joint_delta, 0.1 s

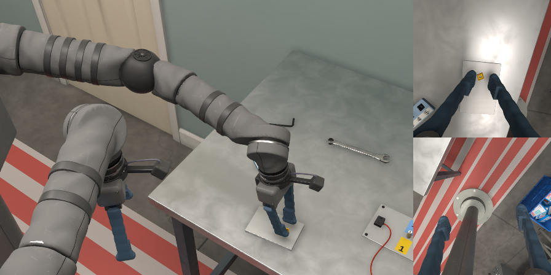R joints 102 38 -89 123 -114 112 -142, 400 -115 250, 0 0 -100, 18 -98 0, 124. L joints 78 3 -90 41 -122 82 -16, 719 29 40, 17 -10 -98, -51 -86 0, 24. Camera 637 -670 1047, -8 70 -71, 100 5 -7

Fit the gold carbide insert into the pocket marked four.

L501473497462471508659500
